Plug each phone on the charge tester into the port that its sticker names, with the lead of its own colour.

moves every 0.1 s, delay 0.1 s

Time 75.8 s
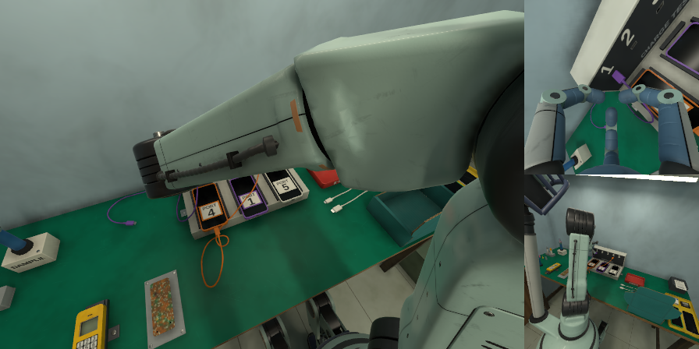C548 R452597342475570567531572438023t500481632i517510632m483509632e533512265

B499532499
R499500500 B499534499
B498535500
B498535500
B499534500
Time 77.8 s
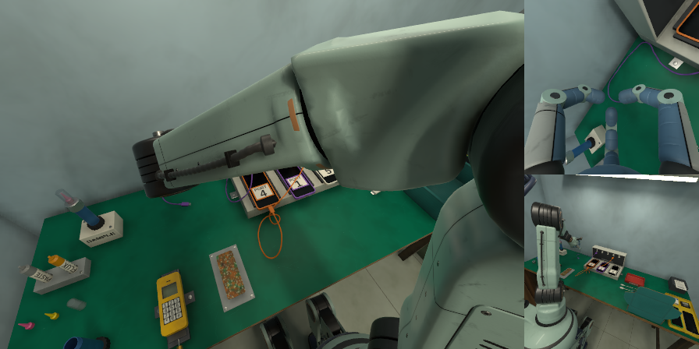C548 R451599342476571566527570434023t500481632i517510632m483509632e533513267

R492512502488517506500
R492513502486521508500
R491514502485525508500
R492513502485527507500
R492513503485529506500
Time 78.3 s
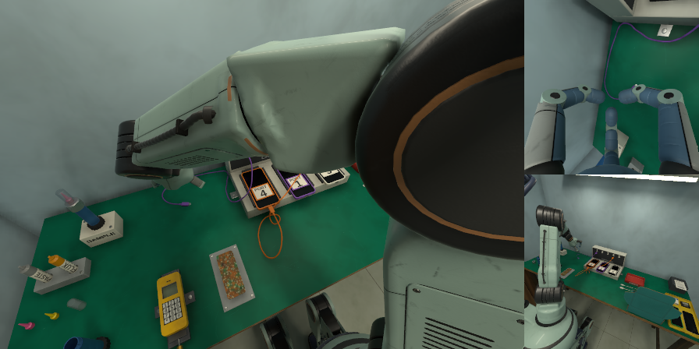C548 R447606343489584553489552415023t500481632i517510632m483509632e522517273

R492513503487529505500
R492512502488529504500
R493512502489530502500
R493512503490531501500
R492513503491531500500
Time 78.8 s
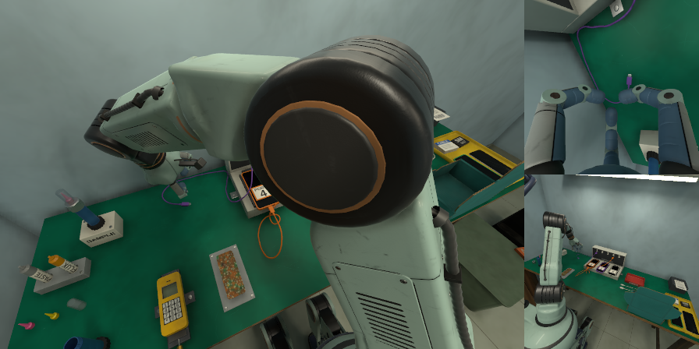C548 R444613343507594533439530427023t500481632i517510632m483509632e508527281

R492513503493531499500
R492513503494530497500
R492513502495530496500
R493514502496528496500
R493513502497524495500
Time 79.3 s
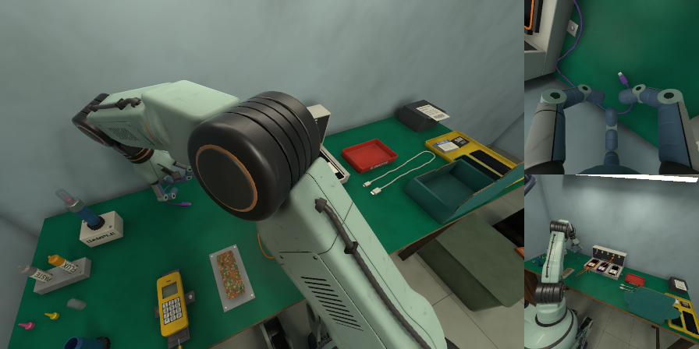C548 R440620344524596512409527469023t500481632i517510632m483509632e494543290

R494512502498520495500
R494511502499517496500
R495509502500513496500
R496508501500509497500
R497505500500505499500
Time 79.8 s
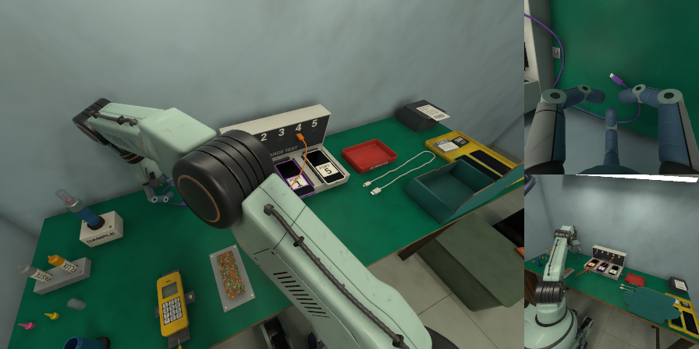C548 R437626345534594500406534499023t500481632i517510632m483509632e485558295

hold
hold
R502509497
R503519494500499500500
R503523494
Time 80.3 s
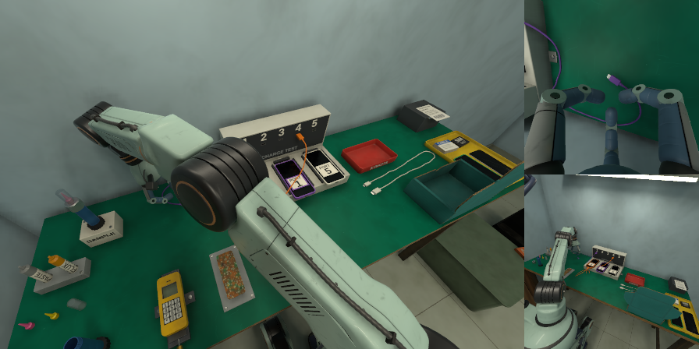C548 R437629344534594499406534502023t500481632i517510632m483509632e485557295

R503523496
R502520498
R501514499
R500507499
hold
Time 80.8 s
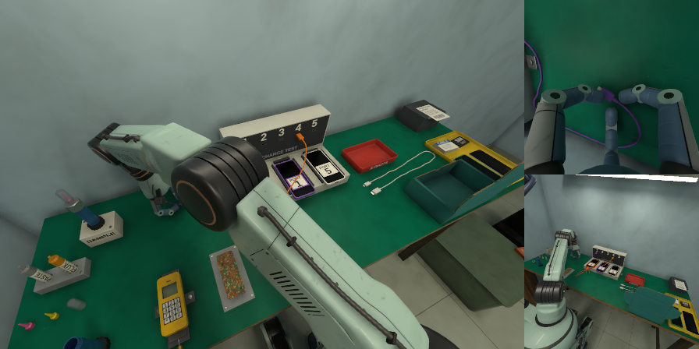C548 R438639342534594499406534501023t500481632i517510632m483509632e485558295

hold
Rt500505500i496498500m504498500
hold
R500501500t500505500i496498500m504498500
Rt500504500i496497500m504498500
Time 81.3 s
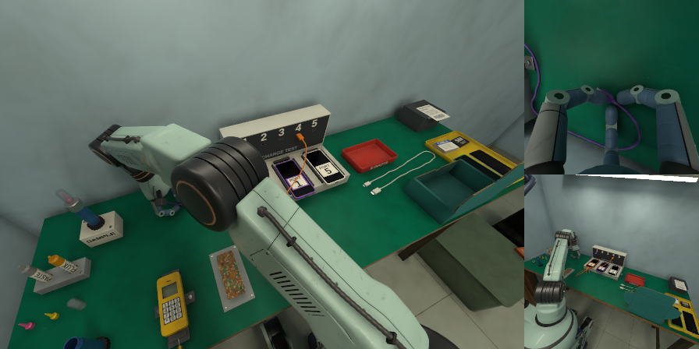C548 R438639342534594499406534501014t500486632i513508632m487508632e485558295

Rt500504500i496497500m504498500
Rt500504500i496497500m504498500
Rt500504500i496498500m504498500
Rt500504500i496498500m499500500
Rt500504501i500501500
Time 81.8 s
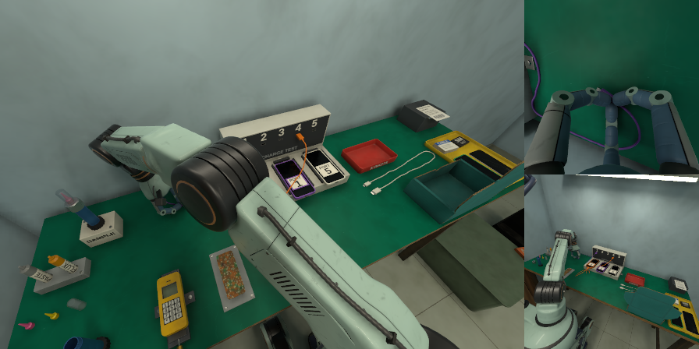C548 R438639342534594499406534501005t500491632i509505633m490506633e485558295

Rt500504500i500500499m500500499
Rt500500501i499499499m501500499
Rt500500499i496497497m504498497
Rt500501499i494496497m506497497
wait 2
R500502501
hold
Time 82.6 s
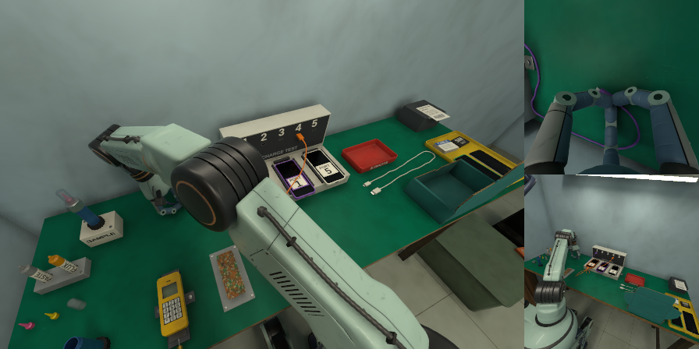C548 R437639342534594499406534501002t500494631i509504633m490505633e485558295

R501502500
hold
hold
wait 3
R500499500
R500495500
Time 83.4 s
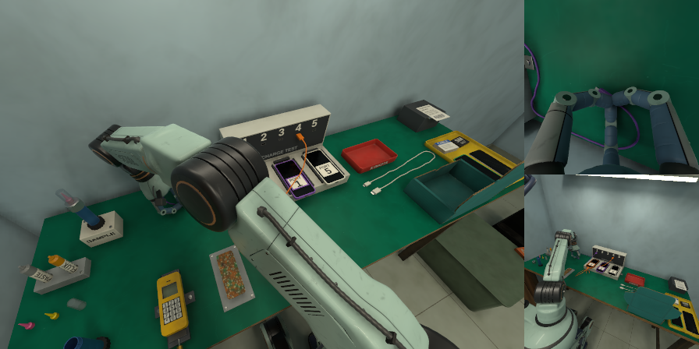C548 R438639342534594499406534501002t500494631i508504633m490504633e485558295

R499491500
R498490500t500501500m504499498
R497488500
R497485500
R497483500t500502499m504498497
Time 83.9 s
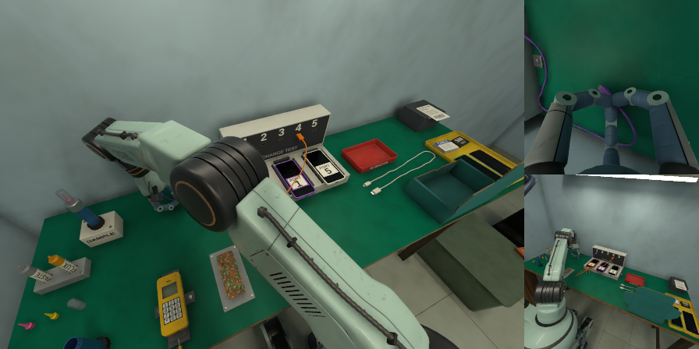C548 R436633342534594499406534501001t500494631i508504633m491504632e485557295

R497484501
R498489501
Ri495497497
hold
hold
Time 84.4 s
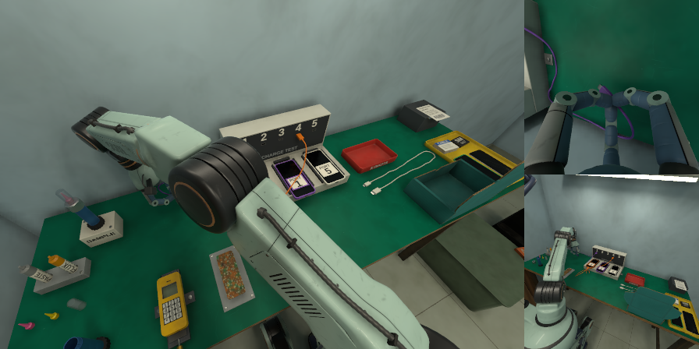C548 R436628342534594499406534501001t500494631i508504633m491504632e485557294

R501491497t500505497i491495493m509496494
R502481494t500509494i485492488m514493489
R504473487t500511491i482490484m517491485
R507470480t500512491m517491485
R509472473
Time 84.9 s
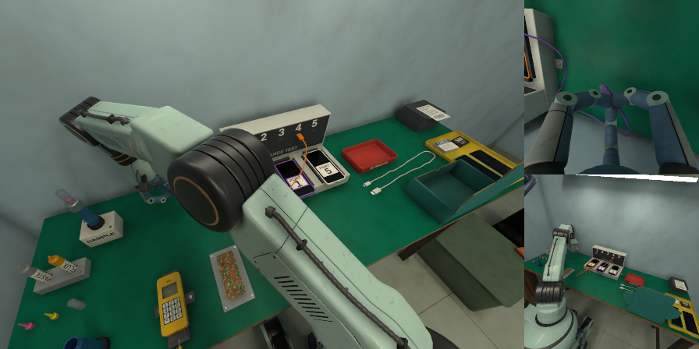C548 R437618337534594500406534501000t500494631i507504633m491504632e488549290

R510477468t500508494i486492488m513494489
R509484469t500509494m514493489
R508489473t500510493i484491486m515492487
R505493479t500509494i485491488m514493489
R504495484i486492489m513494490
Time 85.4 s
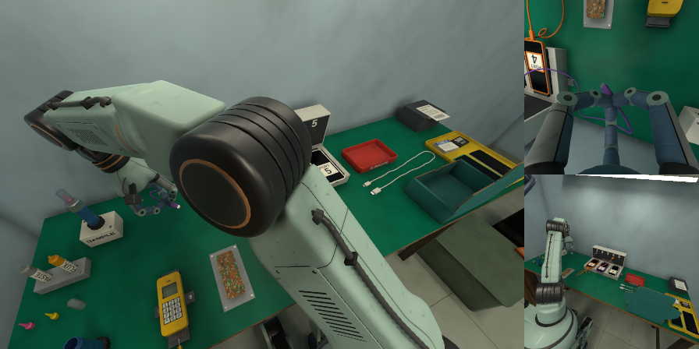C548 R442610322534594500406534501000t500495632i507504633m492504633e496536282

R502497491t500508494
hold
hold
hold
hold
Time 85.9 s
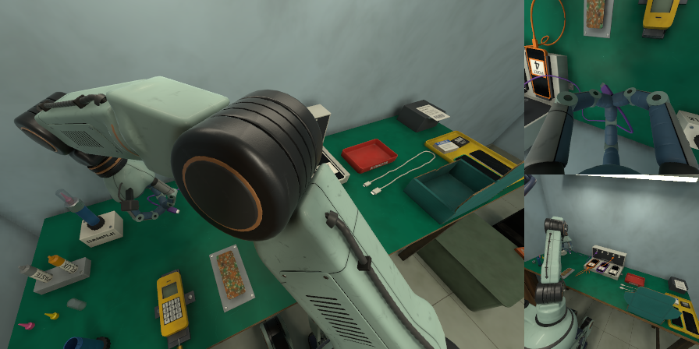C548 R442609319534594499406534501000t500495632i507504633m492504633e497535281

B499498500
B499495500
R501500500 B498492500
B497489500
B495486500
B494484500
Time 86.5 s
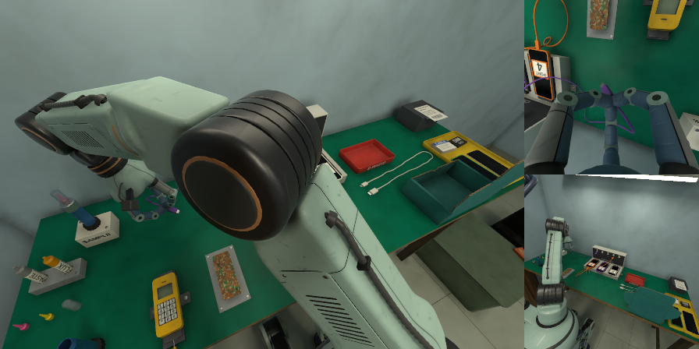C548 R442609320534594499406534501000t500495632i507504633m492504633e498535281

B494481500
B493478500
B492475501
B491472501
B491470500
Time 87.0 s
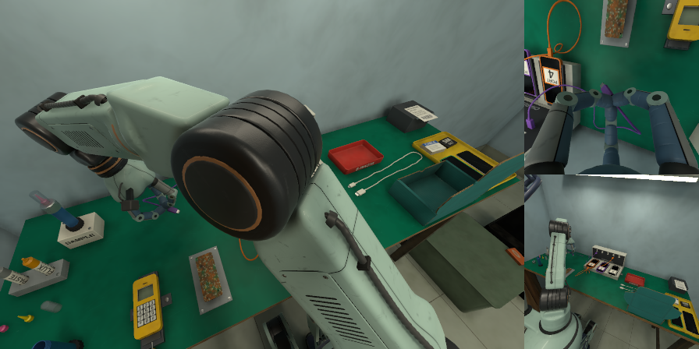C548 R442609320534594499406534501000t500495632i507504633m492504633e499535282

B490468500
B490467500
B489466500
B489464500
B488462501
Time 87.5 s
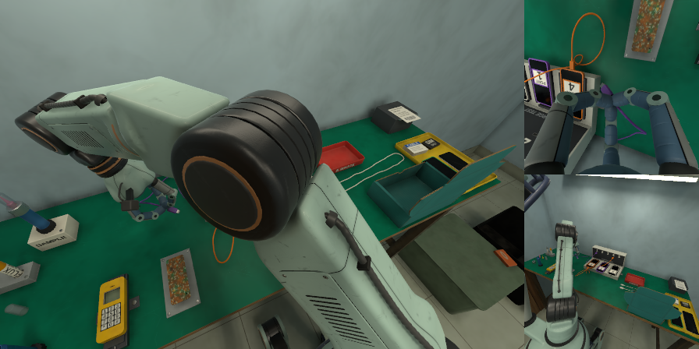C548 R442609320534594499406534501000t500495632i507504633m492504633e499535282

B488462501
B488462500
B488461500
B488461500
B487461500
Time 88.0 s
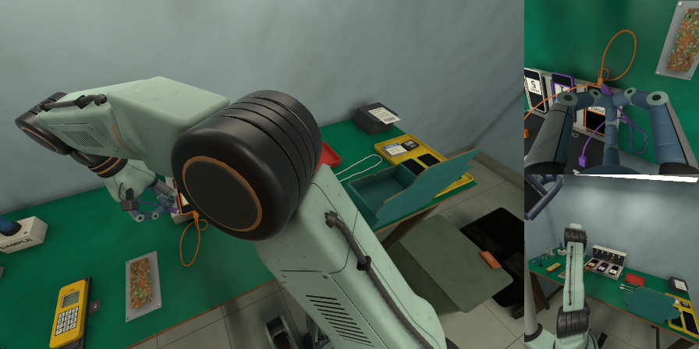C548 R442609319534594499406534501000t500495632i507504633m492504633e499535282

B487461500
B488462501
Rm513493489 B489463501
B489464500
B489465500
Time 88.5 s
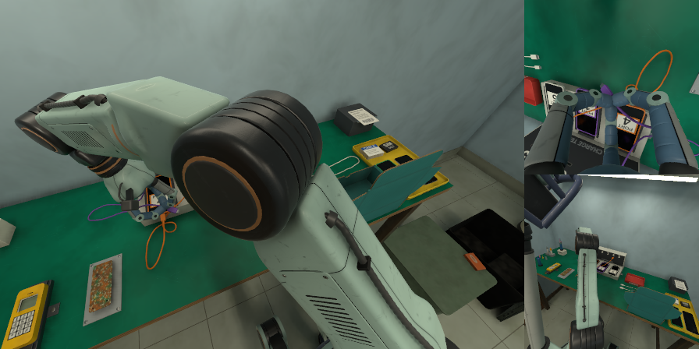C548 R442609319534594499406534501000t500495632i507504633m492504633e499535281

B489466500
B490469500
B491471500
B492473501
B492475501
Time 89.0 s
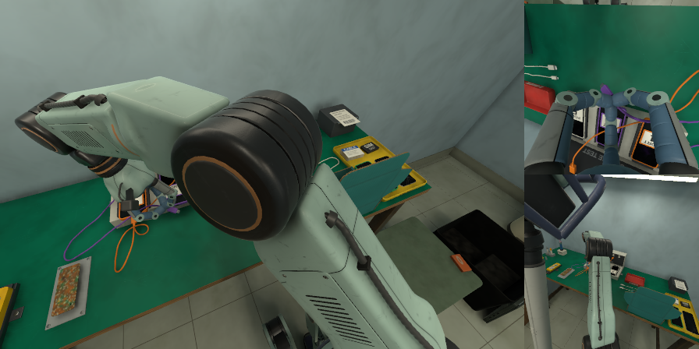C548 R442609320534594499406534501000t500495632i507504633m492504633e498535282

B493478500
B494481500
B495484500
B496487500
B497490500
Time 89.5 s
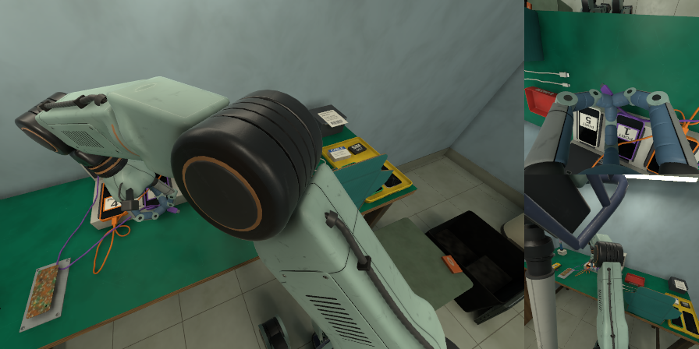C548 R442609319534594499406534501000t500495632i507504633m492504633e497535281

B497492500
B498495500
hold
hold
hold
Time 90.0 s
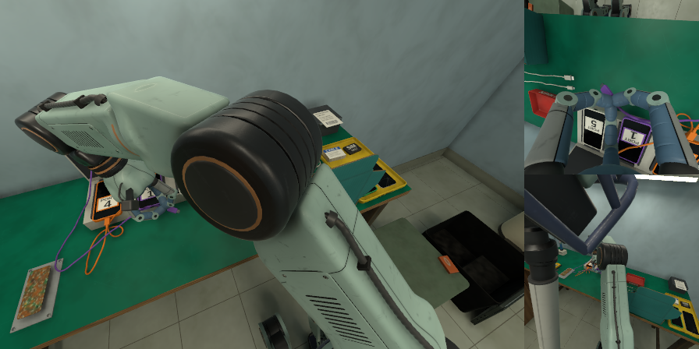C548 R442609320534594499406534501000t500495632i507504633m492504633e497535281

hold
hold
R498503500500495502500
R495506499500489503500
R494507499500483505500
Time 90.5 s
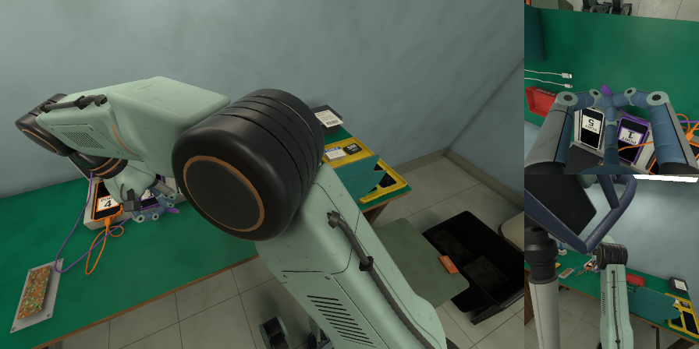C548 R441610319532595502405532494000t500495632i507504633m492504633e497534281

R493509499501479506500
R493509498502474507500t500509493i485491487m514493488
R493509498502470506500t500510493i484490486m516492487
R494509498504469505500t500511491i482490484m517491485
R494509498505468505500t500512491i481489483m518491484
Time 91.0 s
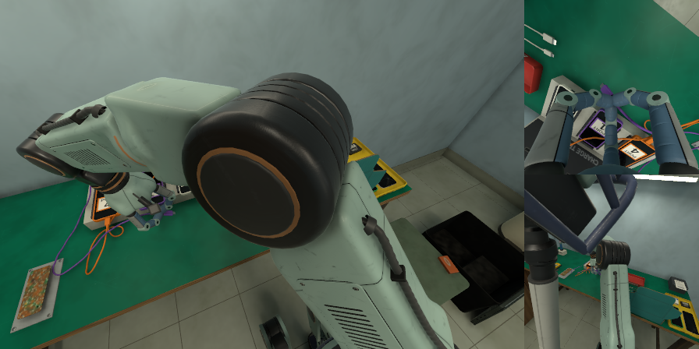C548 R437615319517597518417524449000t500495632i507504633m492504633e503528277

R494508498506469504500
R494508499507469502500
R494509498509469501500
R494508498510469501500
R494508498511470499500
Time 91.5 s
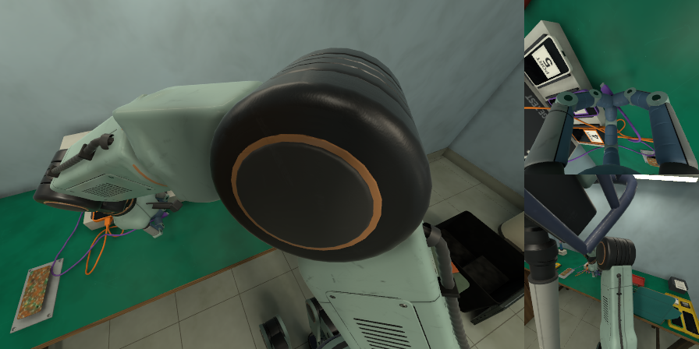C548 R433620319497593536459532415000t500495632i507504633m492504633e509523273

R494509498512471498500
R494510498513471497500
R494509499514473496500
R494509499513476495500
R494510498513478495500
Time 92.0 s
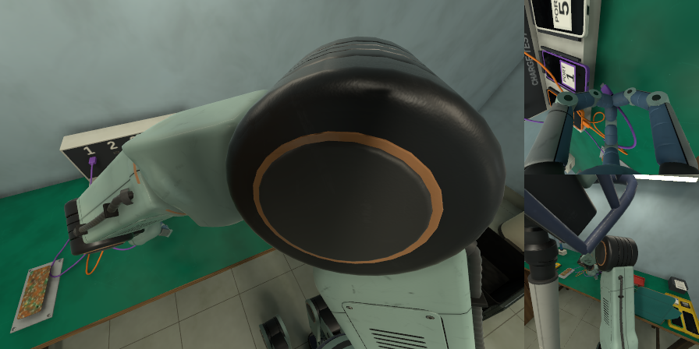C548 R429625319480583552508554416000t500495632i507504633m492504633e509522271

R495509499511482496500
R495508499509486497500t500511492i483490485m516492486
R495506499508490497500t500509493i484491487m515493488
R496505500506492498500t500508494i486491488m513493489
R498503500503496499500
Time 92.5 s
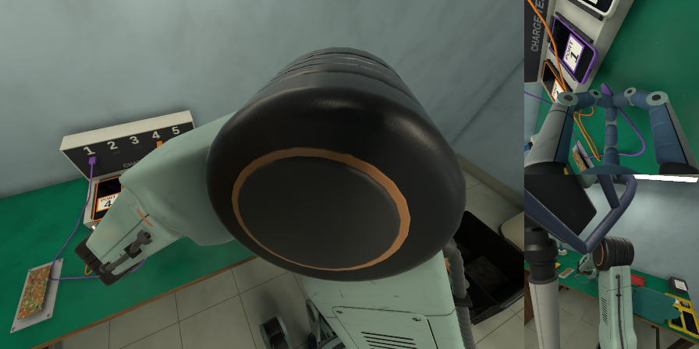C548 R426629319471575559531566431000t500495632i507504633m492504633e507523271

hold
hold
R499500504503499499500
R499500509507498498500
R499501510509497497500
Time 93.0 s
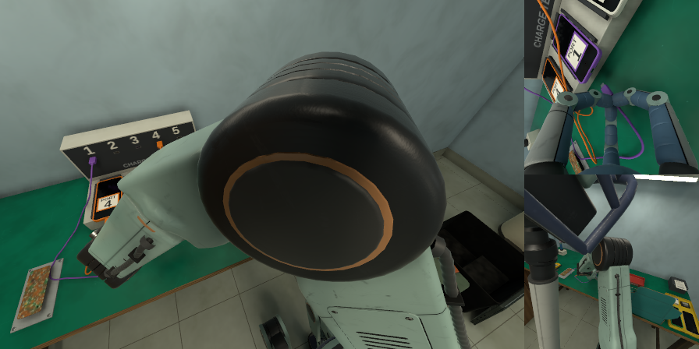C548 R426629320471573563534569436000t500495632i507504633m492504633e506524271

R498501510509497497500
R498500510507498498500
R498500509505499498500
R499500505
hold
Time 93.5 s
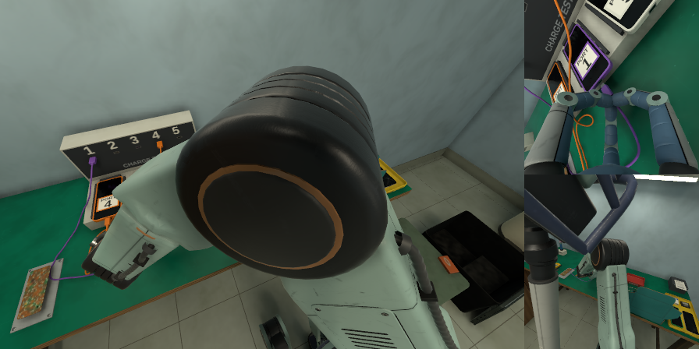C548 R425629325472566569539574445000t500495632i507504633m492504633e503526272

hold
R499500501
R498500503500501500500
R498500504
R498500503
R499500504
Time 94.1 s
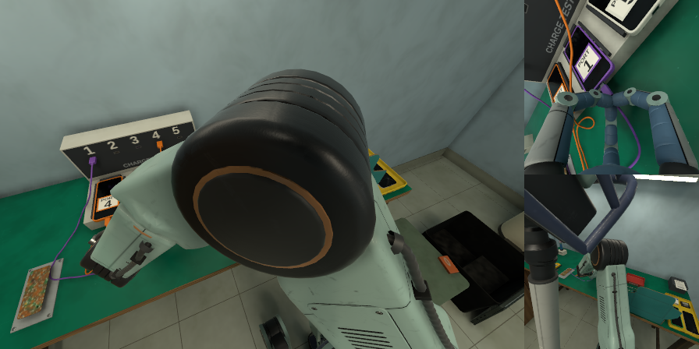C548 R424629326473566570539574445000t500495632i507504633m492504633e502527272

R499500505
R498500505
R498500504
R498500504500501500500
R498500505501503500500t500509493i485491487m514493488
